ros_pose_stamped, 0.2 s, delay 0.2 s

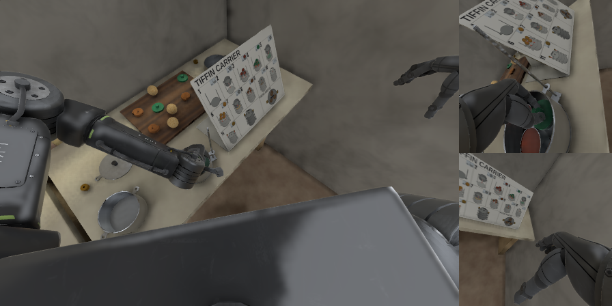R 322 -467 336, 0 0 -100, 100 0 0, 81, tips 13 -11 103, 18 89 104, 3 90 105, -11 90 102, -24 88 86. L 377 41 64, 3 1 -100, -99 12 -3, 2, tips 13 -30 104, 13 -50 105, 5 -38 53, -9 -36 47, -18 -35 43. Base. Camera 115 -13 614, 45 -8 -89, -17 -98 0
right_pose: {position: {x: 0.3218, y: -0.4666, z: 0.3364}, orientation: {x: -0.707, y: -0.707, z: 0.000, w: 0.001}}
right_gripper: {position: 0.0806}
right_thumb: {thumb_x: 0.0126, thumb_y: -0.0105, thumb_z: 0.1032}
right_index: {index_x: 0.0178, index_y: 0.0890, index_z: 0.1043}
right_middle: {middle_x: 0.0033, middle_y: 0.0896, middle_z: 0.1053}
right_ring: {ring_x: -0.0106, ring_y: 0.0899, ring_z: 0.1022}
right_little: {little_x: -0.0237, little_y: 0.0878, little_z: 0.0858}
left_pose: {position: {x: 0.3770, y: 0.0412, z: 0.0642}, orientation: {x: -0.665, y: 0.747, z: -0.005, w: 0.015}}
left_gripper: {position: 0.0019}
left_thumb: {thumb_x: 0.0133, thumb_y: -0.0296, thumb_z: 0.1043}
left_index: {index_x: 0.0131, index_y: -0.0504, index_z: 0.1055}
left_middle: {middle_x: 0.0055, middle_y: -0.0379, middle_z: 0.0527}
left_ring: {ring_x: -0.0089, ring_y: -0.0360, ring_z: 0.0472}
left_little: {little_x: -0.0183, little_y: -0.0346, little_z: 0.0428}
base: {forward: 0.0000, left: 0.0000, turn_left: 0.000}

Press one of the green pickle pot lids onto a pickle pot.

right_pose: {position: {x: 0.3217, y: -0.4667, z: 0.3362}, orientation: {x: -0.707, y: -0.707, z: 0.000, w: 0.001}}
left_pose: {position: {x: 0.3769, y: 0.0415, z: 0.0614}, orientation: {x: -0.665, y: 0.747, z: -0.005, w: 0.015}}
left_gripper: {position: 0.0000}
left_thumb: {thumb_x: 0.0133, thumb_y: -0.0356, thumb_z: 0.1023}
left_index: {index_x: 0.0141, index_y: -0.0444, index_z: 0.1035}
left_middle: {middle_x: 0.0054, middle_y: -0.0379, middle_z: 0.0526}
left_ring: {ring_x: -0.0086, ring_y: -0.0358, ring_z: 0.0470}
left_little: {little_x: -0.0180, little_y: -0.0347, little_z: 0.0428}
base: {forward: 0.0001, left: 0.0000, turn_left: 0.000}
